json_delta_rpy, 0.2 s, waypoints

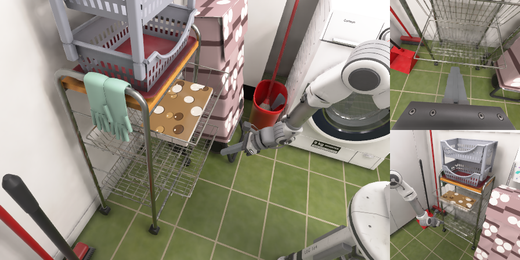R 592 -134 500, 70 4 -71, 3 -100 -2, 0. Camera 546 506 1258, 18 -67 -72, -94 -33 8

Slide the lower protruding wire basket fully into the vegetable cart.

{"arm": {"position": {"x": 11.2, "y": -21.3, "z": -77.4}, "rotation": {"roll": -0.3, "pitch": 0.3, "yaw": -0.6}}}
